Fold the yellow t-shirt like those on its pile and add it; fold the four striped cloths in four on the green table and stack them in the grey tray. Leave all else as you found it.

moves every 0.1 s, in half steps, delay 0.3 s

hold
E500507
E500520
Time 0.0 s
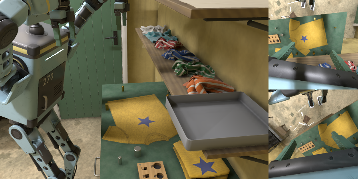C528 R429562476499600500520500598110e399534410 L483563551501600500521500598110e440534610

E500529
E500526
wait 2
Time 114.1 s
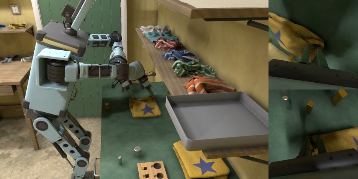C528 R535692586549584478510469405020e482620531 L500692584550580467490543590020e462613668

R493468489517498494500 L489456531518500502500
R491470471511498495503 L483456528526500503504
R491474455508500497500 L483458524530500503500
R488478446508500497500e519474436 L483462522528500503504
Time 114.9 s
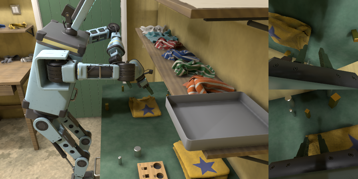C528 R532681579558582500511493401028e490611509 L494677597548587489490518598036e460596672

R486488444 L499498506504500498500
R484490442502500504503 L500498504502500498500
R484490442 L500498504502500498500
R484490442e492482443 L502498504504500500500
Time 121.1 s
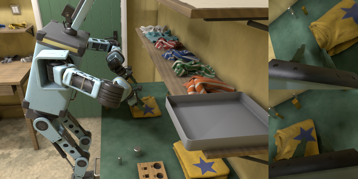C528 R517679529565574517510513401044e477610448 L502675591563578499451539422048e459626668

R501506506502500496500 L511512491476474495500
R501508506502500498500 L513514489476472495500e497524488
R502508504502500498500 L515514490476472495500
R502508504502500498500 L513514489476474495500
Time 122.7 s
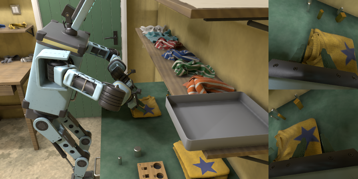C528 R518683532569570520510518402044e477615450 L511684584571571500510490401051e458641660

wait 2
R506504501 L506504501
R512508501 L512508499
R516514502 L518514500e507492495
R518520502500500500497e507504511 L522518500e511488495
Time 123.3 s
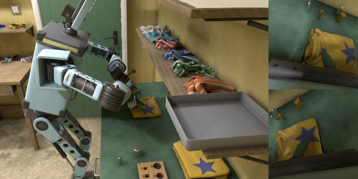C528 R518683532569570520510518402044e478615450 L511684584571571500511490401051e458641660

R516524502e516484522 L520522500500500498500e511486493
R510522501e521472528 L514528500e513486493
R506516503e516478522 L510528499e513482491
R500512500500500502500 L504530500e513484491
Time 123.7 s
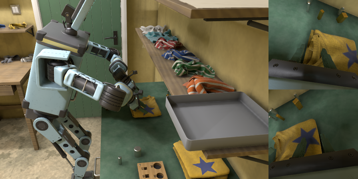C528 R521686533569570520510518402042e478616452 L515686584571571500511490401051e459640659

L504516500e509486495
hold
R500500500
hold
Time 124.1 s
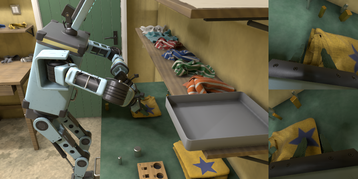C528 R523690533569570520510518402041e481612456 L517693584571570500511490401051e462636657

hold
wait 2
R500502500 L500504500
R500506500 L500506500
R500506500 L498506500
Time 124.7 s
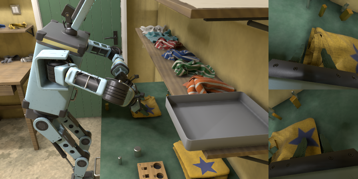C528 R523690533569570520510518402041e481612456 L517693584571570500510490401051e462636657

R502504500498502502500 L500506498
hold
R500500498500500500500 L500500500
hold
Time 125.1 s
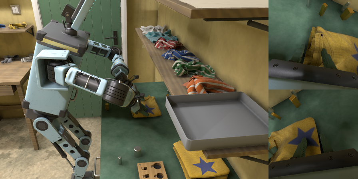C528 R523691533568570519510517402041e481613456 L517695584571570500511490401051e462636657

hold
R500500502500500500496 L500500500500500500494
R502500502 L500502498
L500506496
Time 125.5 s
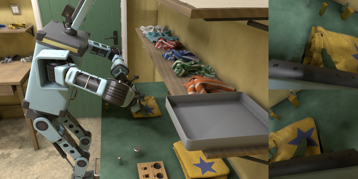C528 R523691533568571519510517402041e481613456 L517695584571570500511490401051e462637657

L500504496
L500502498
hold
hold
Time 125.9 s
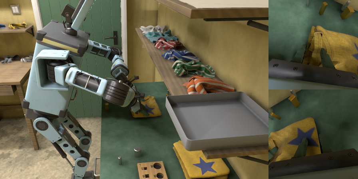C528 R523691533568571519510517402037e481613456 L517695584571570500511490401045e462637656

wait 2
Re509480513 Le513482495
R502502502e505492507 L502500500 B499500500
R506500503e498508498 L508500501 B497500500
R508502499 L510500501 B495500500
R512500501500500498500 L512498501 B493500500
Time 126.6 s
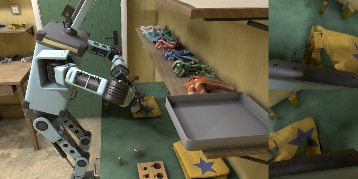C528 R523691533568571519510517402037e482611457 L517696583571570500511490401045e463636656

R516500504 L516500502 B492500500
R520500504 L520500502 B490500500
R524500503 L524500503 B488500500
R524498503 L524500503 B487500500
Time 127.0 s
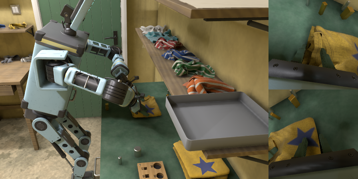C528 R523692533569570519510517402037e480612457 L518696583571570500511490401045e462635655

R526498503 L526500503 B486500500
R530500503e505492511 L530500503 B485500500
R530500503e507492513 L530500503 B485500500
R530500503e505494511 L530500503 B485500500
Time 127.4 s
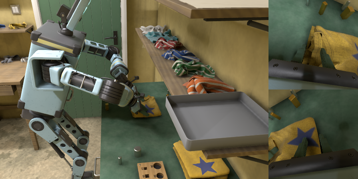C528 R523691533569570519510517402037e476612458 L518696583571570500511490401045e457634654

R530504501 L530502503 B484500500
R532498503 L532498503 B484500500
R528500503 L530500503 B485500500
R530500503 L530498503 B486500500
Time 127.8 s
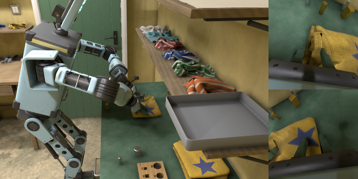C528 R523692533569570519510517402037e470611460 L517696583571570500511490401045e452633652

R530500503 L528500503e509492491 B486500500
R526500503 L524502503 B487500500
R522498502e505492511 L522500502 B488500500
R520498504 L520498502 B490500500
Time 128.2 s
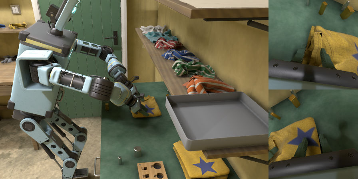C528 R523691533569570519510517402037e465611461 L518695583571570500511490401045e446633649

R516500502 L516500502 B492500500
R512502501 L512502501 B494500500
R510500501 L510500501 B495500500
R506500501 L506500501
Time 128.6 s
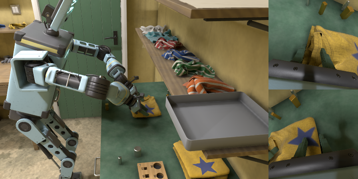C528 R523691533569570519510517402037e460610463 L517695583571570500510490401045e442631646

hold
hold
hold
hold
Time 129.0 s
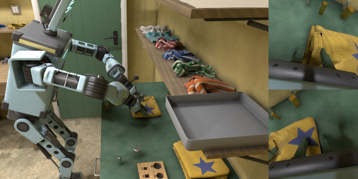C528 R522691533569570519510517402037e459611464 L517695583571570500511490401045e440631645

hold
R500508500500500500484 L500500502500500500490
R502516500500500500505 L502502504500500500507
R502518500500498498500 L502502504
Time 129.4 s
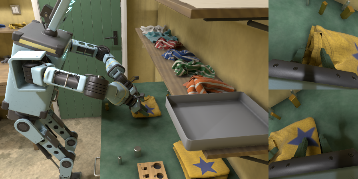C528 R523691533569570519510517402037e459611464 L517695583571570500511490401045e440631645

R500516500 L499500506
R498510500
hold
R500502500
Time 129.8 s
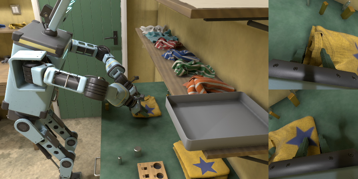C528 R523694533569570519510517402040e459613464 L517696584571570500511490401052e440631646

hold
hold
hold
L500502500
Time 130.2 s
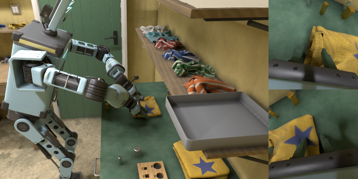C528 R523695533569569520511517402042e458614464 L517696584571570500510490401052e440631646

R500504502 L500504500
R500506502 L500508498
R500508502 L500508498
R500508500 L500510498
R502508500
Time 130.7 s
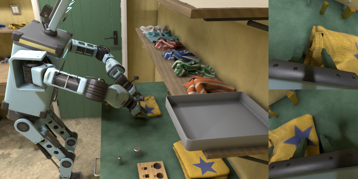C528 R523696533569569520511517402042e458614464 L517696584571570500510490401052e440631646

L500508500
hold
hold
hold
R502508500502500502495 L500508498498500502493
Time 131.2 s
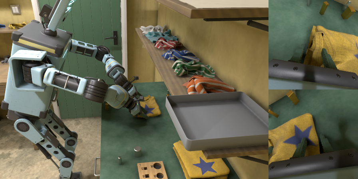C528 R523696534570569519511517402042e458615465 L517696584572570501510490401052e440632646

L500508496
R502506504502500502494 L501508492498500502493
R501504506 L501508490
R501504508500498500493 L501506490498502502490
R501504506 L501506488
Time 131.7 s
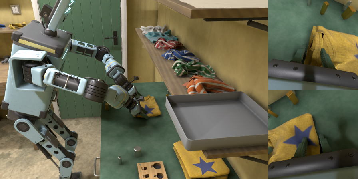C528 R523697533569569519510517402032e458615464 L517696584572570501511490401040e440632646

R500504502500500500496 L501506494500500502495
R500504504 L501506492
R502506502500500502494 L501508494500500500493
R502506504 L501508492
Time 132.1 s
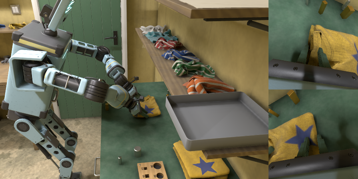C528 R522697535569569520511517402021e459616465 L517696582572570500510489401025e440632645

R500506502500500500494 L500508496500500502494
R500506504 L501508494
R500508504498500502497 L501508494502500502495
L501508494
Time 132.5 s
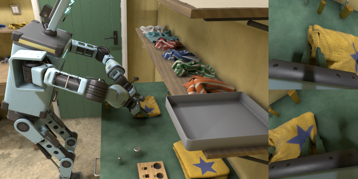C528 R522696536569569520511518402011e459616466 L518696581572569500510489401013e441633644

R502508504500500502500 L500510496500500502500
R502506504
L500508496
hold
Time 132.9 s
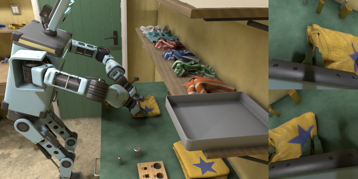C528 R522696536569569520511517402008e459616466 L518696580572570500511490401006e441633642

hold
hold
hold
R500506502
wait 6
R500508502
hold
hold
hold
hold
R500506502
hold
hold
R500508502
hold
hold
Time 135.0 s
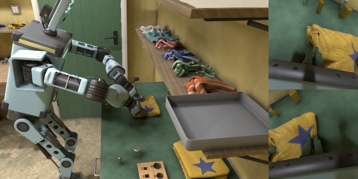C528 R522696536569569520510517402008e459616466 L518696580572570500511490401006e441633642

hold
hold
R500506502
hold
hold
R500508502
hold
hold
hold
hold
hold
R500506502
hold
hold
R500508502
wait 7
R500506502
hold
hold
R500508502
hold
hold
R500506502
L498506496
R500504502
R500502502 L500504498
hold
R500502502 L500502498
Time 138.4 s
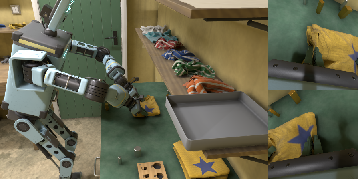C528 R522696536569569520510517402008e459616466 L518696580572570501511490401006e441633642

hold
hold
hold
R500496500 L498496498
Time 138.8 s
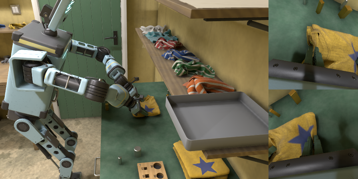C528 R522696536569569520510517402007e459616466 L518696580572570500511490401006e441633642

R500488500 L498488498
R500480500 L500476500
R502472498 L502470500
R500466498 L502466500
R500466498e501472494 L500466500
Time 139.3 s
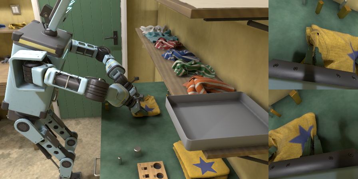C528 R522695537569570520511517402007e459615466 L518695580571570500510489401006e441632643

R500468498e500472496 L500466502
R500468498e499476494 L500468502
R500468498e499478494 L502466500
R500470498 L500470500500500500495
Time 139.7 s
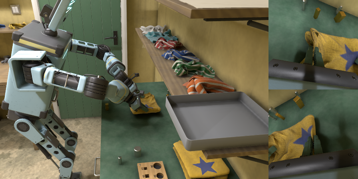C528 R522688536569570520511518402007e459610464 L518687580571570500510489401006e442628644

R500476498 L500476500
R502480500 L500482500
R500492500 L500492500
R500498500
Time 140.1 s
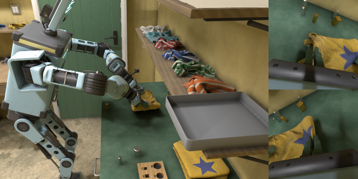C528 R522681536569570520511518402007e459605462 L518680580571570500510489401004e442625646

L500500500
hold
L500500500
hold
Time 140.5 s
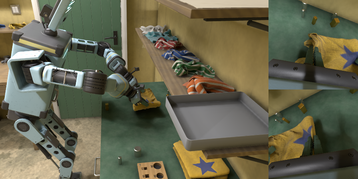C528 R522678536569570520511518402007e458604462 L518677580571570500510489401004e443623646

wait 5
R500494500500500498500 L500496500
R502488500500502496500 L502488500500498496500
R504480498501502494500 L504480502501498494500
R506476499501502492500 L506476503501500494500e504486502
R506472501501502492500 L506474503501500492500e504484502
R506472501501502492500 L506474501501498492500
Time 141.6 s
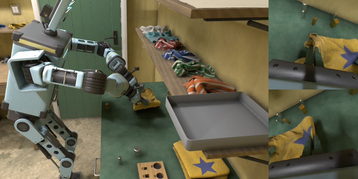C528 R523677536570569520510518402007e458603462 L518676580572569500511489401004e443623646

R506472499501502492500e498486498 L506474501501498492500
R504476498501500492500 L504476500501498492500
R504480500501500492500 L504480502501500494500
R502486500 L502486502500500496500
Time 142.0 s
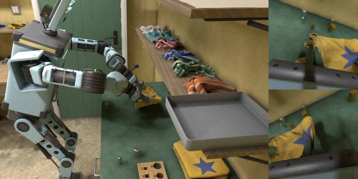C528 R524671536574564519510518402007e458602461 L519671580576565501511490401004e443620647

R502492500 L502492500
hold
hold
R500500500
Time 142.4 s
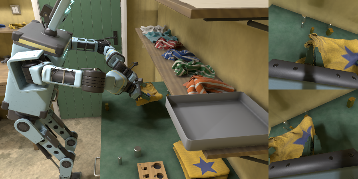C528 R525666536577561519511518402007e457600460 L520666581579562502511490401004e443619647

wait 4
B500499500
B500496500
B500493500
B500490500
B500487500
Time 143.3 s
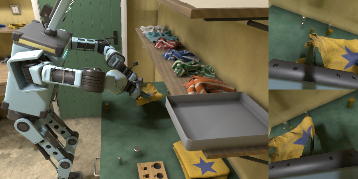C528 R525666536577561519511517402007e457600460 L520666580579562502511490401004e443619647

B500485501
B500483501
B500480500
B500477500
